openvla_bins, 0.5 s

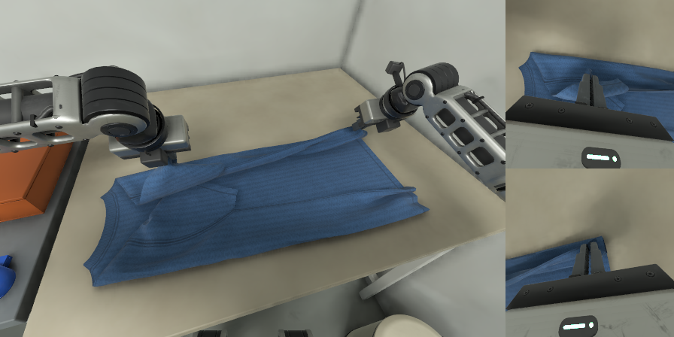R 288 -115 593, -12 16 98, 98 -16 14, 6. L -171 -30 448, -10 21 97, 98 -15 13, 3. Base. Head 0 48. Camera 857, 0 -67 -74

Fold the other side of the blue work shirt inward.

123 105 132 121 131 129 17 117 71 127 120 131 128 1 128 128 128 128 128
